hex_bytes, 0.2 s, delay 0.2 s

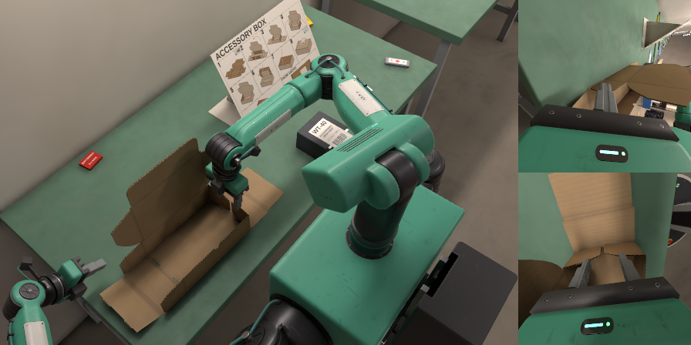R -87 1085 720, 0 100 1, 75 1 -66, 55. L -403 1086 524, 48 55 68, 56 -79 24, 0. Base. Camera 2017, 0 80 60, 100 0 0

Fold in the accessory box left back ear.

8008008008008008007E57908479178118487CCFFF800800800
